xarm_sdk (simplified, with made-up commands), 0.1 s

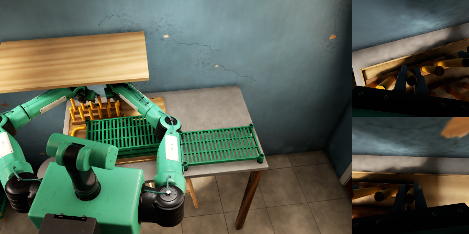R 788 119 83, 39 19 -90, 43 -90 0, 15. L 755 248 84, 43 -8 -90, -21 -98 -1, 15. Base. Camera -440 -330 1363, 66 7 -75, 10 -99 0
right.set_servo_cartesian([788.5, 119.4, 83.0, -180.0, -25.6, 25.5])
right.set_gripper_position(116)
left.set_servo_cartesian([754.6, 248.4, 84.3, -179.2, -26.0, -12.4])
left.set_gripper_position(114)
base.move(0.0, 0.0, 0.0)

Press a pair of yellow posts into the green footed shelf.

right.set_servo_cartesian([788.5, 118.9, 83.4, -179.9, -25.7, 25.4])
right.set_gripper_position(0)
left.set_servo_cartesian([754.6, 248.5, 84.3, -179.2, -26.0, -12.4])
left.set_gripper_position(3)
base.move(-0.1, 0.2, 0.0)
